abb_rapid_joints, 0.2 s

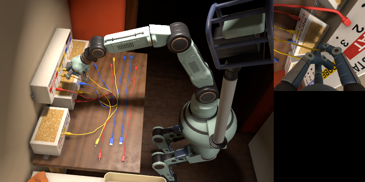R joints -5 16 80 -8 37 11, 655 38 193, 60 -2 -80, 80 -2 60, 15, tips 0 28 102, 9 -1 145, -8 -1 146. Torso joints 148. Base. Camera 346 938 1129, -2 -67 -74, -100 -5 7
MoveAbsJ [-5.1,15.7,80.0,-8.2,36.7,11.4], vmax, fine, tool0;
g_MoveTo 14.7;
Set_thumb [0.0,28.3,102.3];
Set_index [9.2,-1.0,145.5];
Set_middle [-8.4,-0.7,145.9];
Set_torso [147.6];
Set_base [0.0,0.0,0.0];

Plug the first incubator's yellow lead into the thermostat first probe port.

MoveAbsJ [-4.9,17.5,77.3,-7.9,37.2,10.9], vmax, fine, tool0;
g_MoveTo 21.1;
Set_thumb [0.0,28.3,101.9];
Set_index [-2.2,13.6,144.0];
Set_middle [5.6,12.4,143.4];
Set_base [0.1,0.0,0.0];
